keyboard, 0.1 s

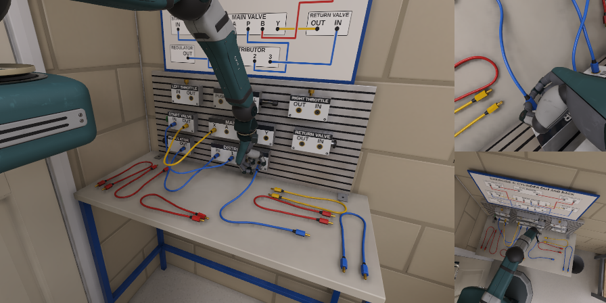R 124 402 770, 71 70 7, -69 68 24, 2, tips 19 34 106, 19 57 107, 7 45 63. Camera 466, 1 39 92, 100 -2 0

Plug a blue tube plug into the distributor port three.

> w3 j1 x2
